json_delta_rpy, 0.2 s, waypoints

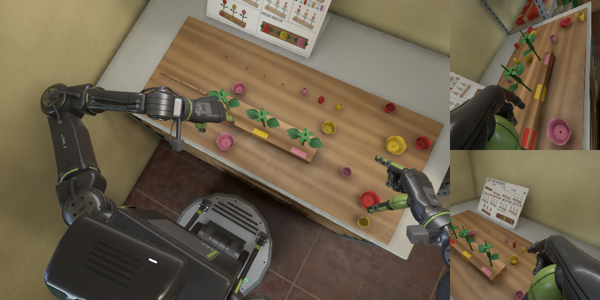R 419 -318 277, -9 53 -84, 95 30 8, 72, tips 15 -12 123, 16 105 124, 6 44 74, -10 40 66, -22 39 60. L 394 114 149, -2 -2 -100, -67 74 0, 50, tips 15 -3 124, 15 -91 125, 7 -44 74, -10 -40 66, -22 -39 60. Base. Camera 231 -142 1017, 12 22 -97, 49 -86 -14

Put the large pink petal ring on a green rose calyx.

{"right": {"position": {"x": -0.1, "y": 0.4, "z": 0.1}, "rotation": {"roll": -0.4, "pitch": 0.1, "yaw": -0.2}, "grip": 0.74, "thumb": {"thumb_x": -0.2, "thumb_y": 0.3, "thumb_z": 0.1}, "index": {"index_x": 0.2, "index_y": 0.2, "index_z": 0.4}, "middle": {"middle_x": 0.0, "middle_y": 0.0, "middle_z": -0.1}, "ring": {"ring_x": -0.1, "ring_y": -0.6, "ring_z": 0.1}, "little": {"little_x": 0.8, "little_y": -0.4, "little_z": -0.4}}, "left": {"position": {"x": -17.1, "y": -5.2, "z": -68.8}, "rotation": {"roll": 0.2, "pitch": -0.2, "yaw": -0.4}, "thumb": {"thumb_x": -0.1, "thumb_y": 0.1, "thumb_z": 0.0}, "index": {"index_x": 0.0, "index_y": -0.2, "index_z": 0.0}, "middle": {"middle_x": 0.0, "middle_y": 0.3, "middle_z": -0.4}, "ring": {"ring_x": 0.0, "ring_y": 0.1, "ring_z": -0.1}, "little": {"little_x": 0.2, "little_y": 0.0, "little_z": 0.1}}, "base": {"forward": -0.1, "left": 0.2, "turn_left": 0.0}}
